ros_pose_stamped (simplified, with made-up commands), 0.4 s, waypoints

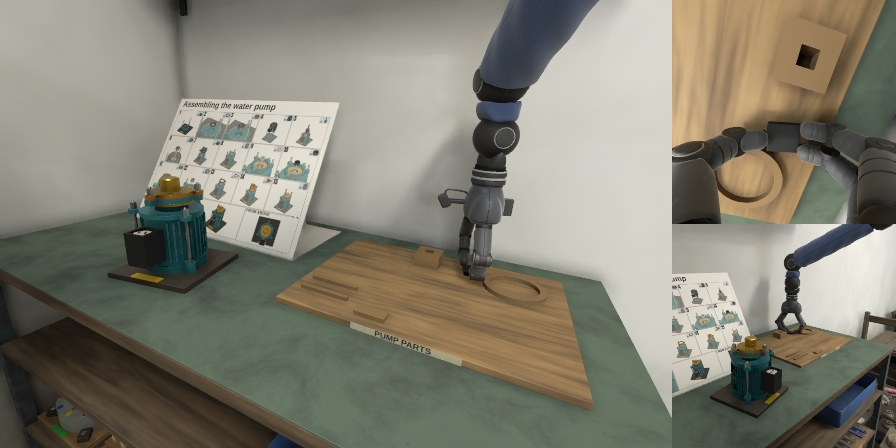R 812 -642 18, 1 -1 -100, 100 -4 1, 35, tips 0 -30 159, 15 28 160, -15 27 161. Base. Camera 141 -498 303, 93 20 -30, 22 -97 4
pose: {position: {x: 0.8120, y: -0.6421, z: 0.0176}, orientation: {x: 0.721, y: 0.693, z: -0.002, w: 0.006}}
gripper: {position: 0.0353}
thumb: {thumb_x: 0.0000, thumb_y: -0.0302, thumb_z: 0.1588}
index: {index_x: 0.0152, index_y: 0.0277, index_z: 0.1596}
middle: {middle_x: -0.0152, middle_y: 0.0273, middle_z: 0.1605}
base: {forward: 0.0000, left: 0.0000, turn_left: 0.000}

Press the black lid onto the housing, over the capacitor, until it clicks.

pose: {position: {x: 0.8120, y: -0.6421, z: 0.0196}, orientation: {x: 0.721, y: 0.693, z: -0.001, w: 0.008}}
gripper: {position: 0.0179}
thumb: {thumb_x: 0.0000, thumb_y: -0.0262, thumb_z: 0.1578}
index: {index_x: 0.0152, index_y: 0.0252, index_z: 0.1596}
middle: {middle_x: -0.0152, middle_y: 0.0243, middle_z: 0.1595}
base: {forward: -0.0001, left: 0.0001, turn_left: 0.000}
